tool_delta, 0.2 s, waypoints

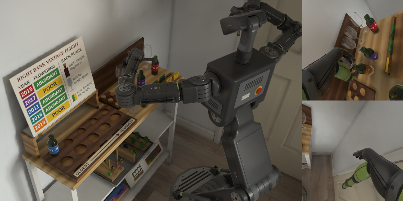R 500 925 1744, 0 100 0, -35 0 94, 96, tips 15 -12 123, 21 106 124, 4 106 125, -13 107 122, -28 104 102. L -67 1120 1543, -17 99 0, 13 2 -99, 35, tips 15 -22 124, 24 -72 125, 6 -72 125, -10 -40 66, -22 -39 59. Base. Camera 1256, 3 65 76, 100 -4 0

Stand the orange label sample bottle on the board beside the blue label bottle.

R500500500500500500500 L502501511500500500491t501496500i500505500m500505500r500500500l500500500 B500500500
